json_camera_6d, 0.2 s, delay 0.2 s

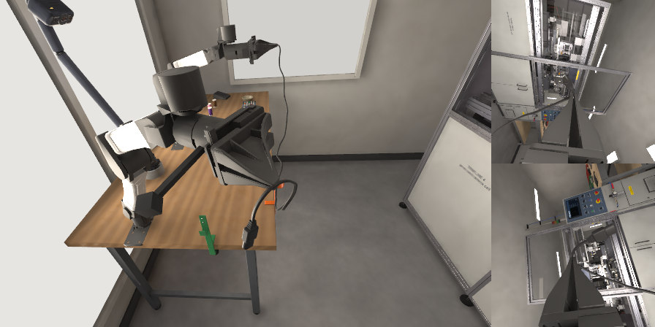R 23 18 232, 76 26 -59, 18 79 59, 2. L 117 -475 897, 96 4 -27, -14 -79 -60, 3. Camera 1459, -7 -80 -59
{"right": {"position": [0.023, 0.018, 0.232], "rotation": [-0.623, 0.552, -0.554, 0.180, 0.790, 0.585], "gripper": 0.002}, "left": {"position": [0.117, -0.475, 0.897], "rotation": [0.235, -0.616, 0.752, -0.137, -0.787, -0.602], "gripper": 0.003}}

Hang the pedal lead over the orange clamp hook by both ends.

{"right": {"position": [0.038, 0.068, 0.260], "rotation": [-0.627, 0.547, -0.555, 0.129, 0.775, 0.618], "gripper": 0.002}, "left": {"position": [0.133, -0.429, 0.924], "rotation": [0.236, -0.621, 0.747, -0.095, -0.780, -0.618], "gripper": 0.002}}
